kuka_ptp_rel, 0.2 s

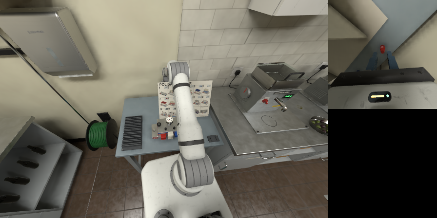R joints 6 60 67 0 54 46, 742 -73 920, 0 0 -100, 79 61 0, 26. Torso joints 594. Base. Camera -1 132 1620, 62 -15 -77, -23 -97 0

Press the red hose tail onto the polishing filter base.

PTP_REL {A1 0.02, A2 0.28, A3 -0.45, A4 0.02, A5 0.35, A6 0.03}
